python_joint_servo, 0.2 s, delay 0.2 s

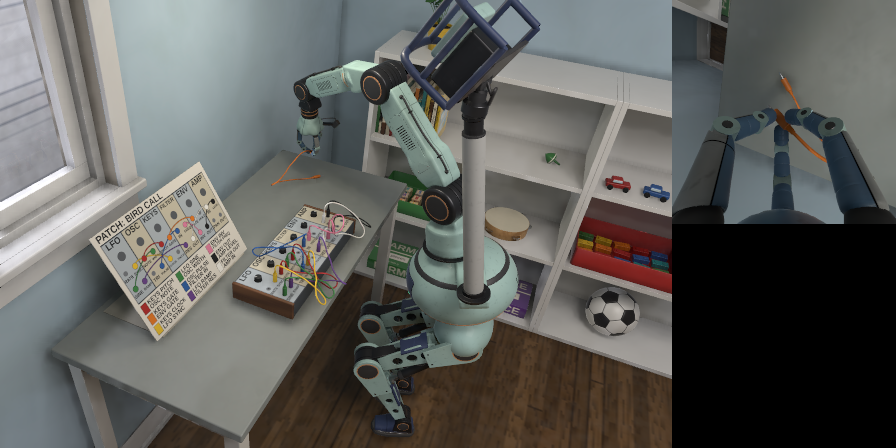R joints 39 29 80 -2 59 -101, 420 -387 861, -6 -16 -99, 43 89 -17, 12, tips 0 -19 147, 12 3 147, -11 2 146. Torso joints 122. Base. Camera 186 1343 1787, 6 -81 -58, -99 -12 7
arm.servo_j([0.680, 0.501, 1.392, -0.036, 1.035, -1.766])
arm.gripper.move(0.012)
arm.move_thumb(0.000, -0.019, 0.147)
arm.move_index(0.012, 0.003, 0.147)
arm.move_middle(-0.011, 0.002, 0.146)
torso.move(0.122)
base.move(0.000, 0.000, 0.000)

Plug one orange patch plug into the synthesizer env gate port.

arm.servo_j([0.707, 0.313, 1.471, 0.189, 1.207, -2.029])
arm.gripper.move(0.000)
arm.move_thumb(0.000, -0.017, 0.147)
arm.move_index(-0.004, -0.001, 0.139)
arm.move_middle(0.005, -0.001, 0.138)
